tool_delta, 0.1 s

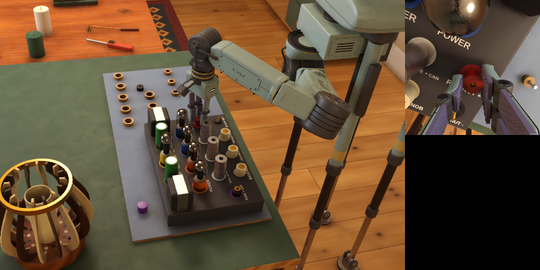R 46 866 1096, 0 100 0, -66 0 75, 22. Base. Camera 952, 4 65 76, 100 -6 0

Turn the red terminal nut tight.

R500501500500500557489 B500500500
